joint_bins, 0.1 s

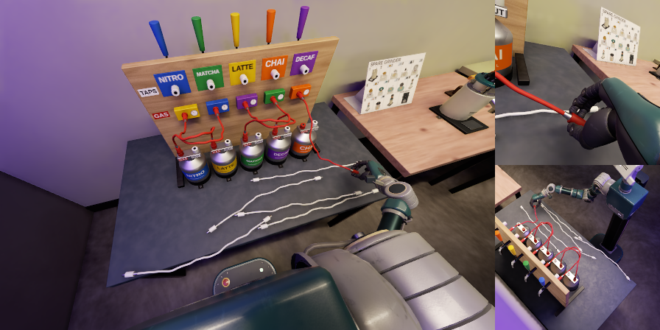R joints -12 20 57 85 61 -49 -25, 361 -602 78, 46 8 -89, 73 -60 32, 11, tips 15 35 123, 23 61 125, 6 61 124, -10 41 57, -21 41 52. Torso joints 730. Base. Head -16 56. Camera 119 -25 719, 54 -15 -83, -28 -96 0

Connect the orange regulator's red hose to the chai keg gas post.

126 130 123 133 127 130 117 1 128 128 128 128 128 128 128 128 128 128 128 128 128 128 128 128 128 128 128 128 128
